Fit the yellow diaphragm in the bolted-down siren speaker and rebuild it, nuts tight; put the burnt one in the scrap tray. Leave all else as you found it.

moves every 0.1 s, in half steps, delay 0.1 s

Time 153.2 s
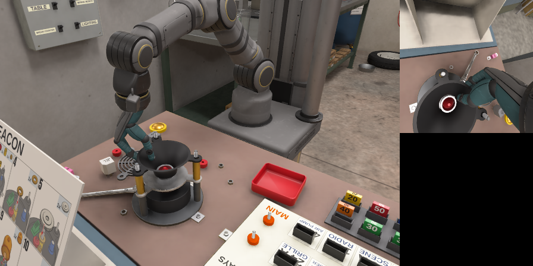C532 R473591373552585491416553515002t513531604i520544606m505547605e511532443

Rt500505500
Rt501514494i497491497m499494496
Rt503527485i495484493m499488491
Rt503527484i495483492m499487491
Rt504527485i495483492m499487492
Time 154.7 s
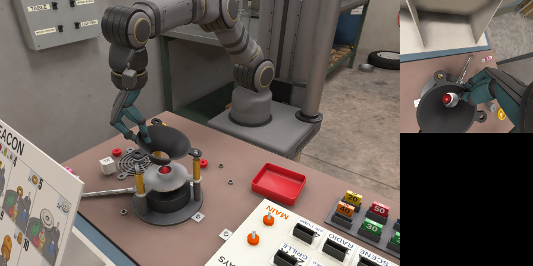C532 R473579373552585492416553514000t513534604i520542605m505543605e512532443

R516432571500466500500
R521458587500456500500t505532480i494483491m499486491
R525486596500452500500t504530483i495485492m499487492
R527504600500450500500t505533480i494483491m499486491
R528520602500450500500t506536477i493481490m499484490
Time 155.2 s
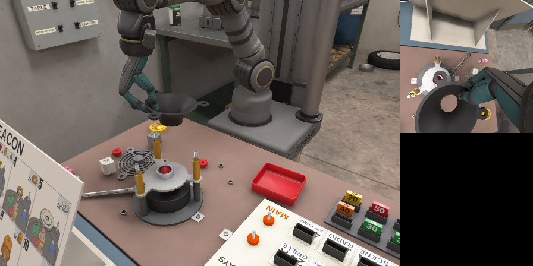C532 R477569388552585504415553492000t513535604i520542605m505542604e517524453

R528532602502450499500t506537475i493480489m498483489
R526552598502450499500
R526574593502452499500
R520598581500458500500
R518616566500466500500
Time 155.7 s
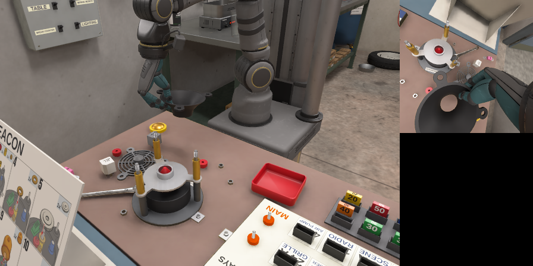C532 R482578407548585522423553465000t513535604i520541605m505542605e532517464

R511622545500478500500
R509618529500486500500
R503600516
R501578508500496500500
R502548504
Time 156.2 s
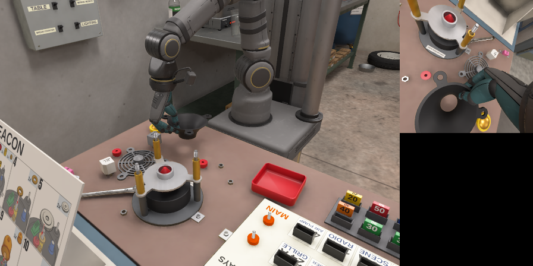C532 R484600415545585528428553455000t513535604i520541605m505542605e534517466

R500526500
R500510500t505532481i494483491m498486491
Rt504528485i495485493m498488493
hold
Ri495485492m498488493
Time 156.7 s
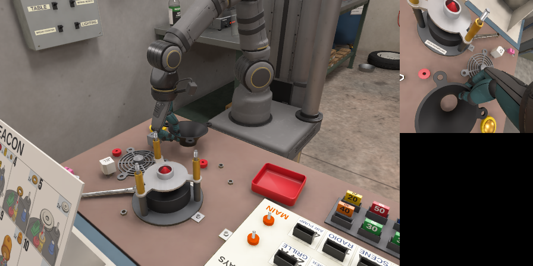C532 R484605415545585528428553455000t513535604i520542605m506542605e532517465

hold
hold
R497510499507504495500
R497520497511508491500
R495528498515510489500
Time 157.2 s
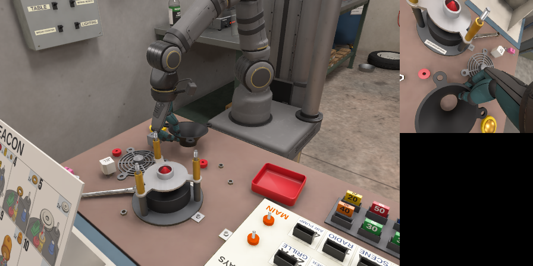C532 R484606415546584529428554456000t513534604i520541605m506542605e531517465

R495530498513508490500
R497526499
R499522498
R500512500502502499500
hold
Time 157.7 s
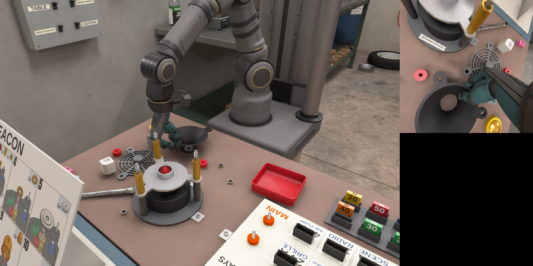C532 R484611415551580532429560463000t513534604i520541605m506542605e524519463

R498502501
hold
hold
hold
Rt502515494i498493497m499494497
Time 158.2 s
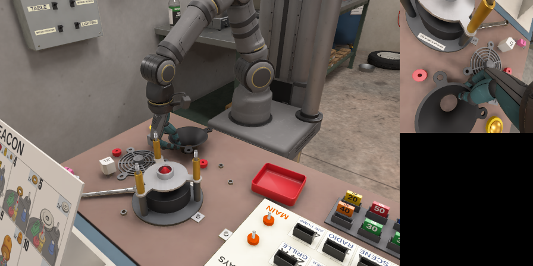C532 R484611415551580532429560463000t513535604i520541605m506542605e524520462

Rt500499500i500499500m500499500
Ri500501500m500501500
Rt500499500i500501500m500502500
Rt500499500i500502500m500503500
Rt500499499i501507501m500503500
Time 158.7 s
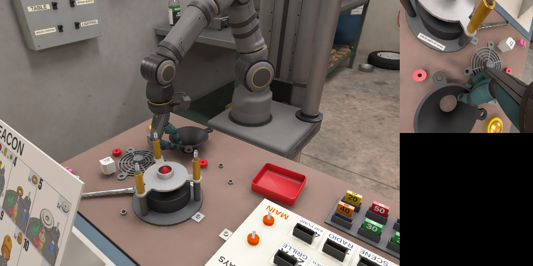C532 R484611415551580532429560463000t513531605i520542605m506544605e524520462

Rt500493499i501513500m500509500
Rt500490499i500515499m500509500
Rt500493500m499508500
Rt500497500i499505499
hold
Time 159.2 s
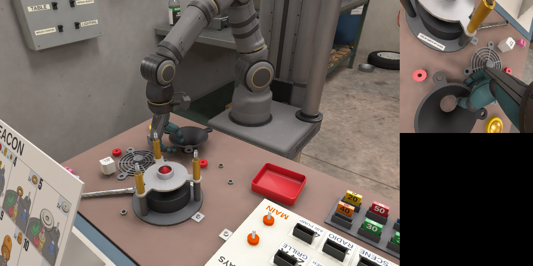C532 R484611415551580532429560463019t513523604i520555605m506554605e524520462

Rt500501500
Ri500499500
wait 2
R489484494t500496500i500504500m500504500
R479468487
R467448480
R459436472
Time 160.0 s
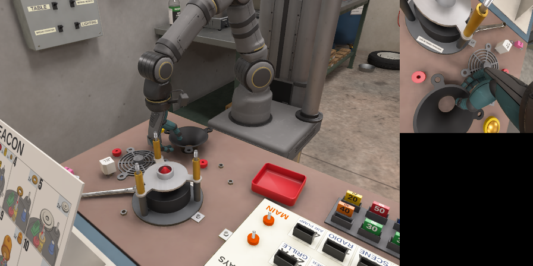C532 R482609414551580532429560463025t513521604i520558605m505558605e523520462

R451418463498498501500
R446402452497496503500
R448386438492494508500
R459382426490490511500
R484388415482486519500
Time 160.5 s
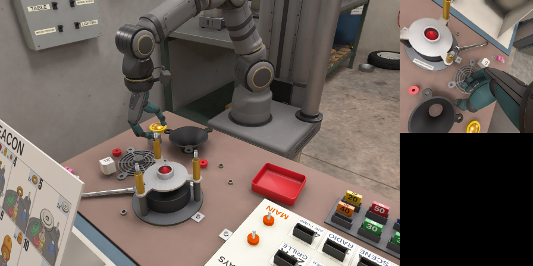C532 R473591405549582531429558461026t513520604i520559605m505559605e520521460

R511404407478482525500
R541426405472478530500
R564448408471476533500
R580470414469474533500
R592484417469474533500
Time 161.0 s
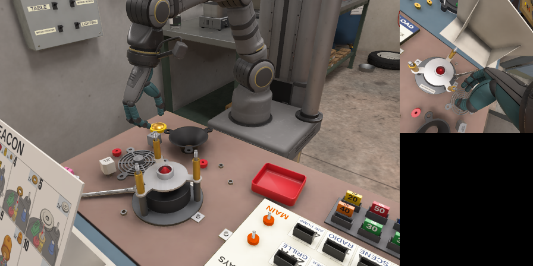C532 R477575387530593523426537443027t513520604i520559605m505559605e523520458

R597494422467474534500
R596504425466474532500
R585530434471476528500
R570554445476480524500
R547566464485486515500
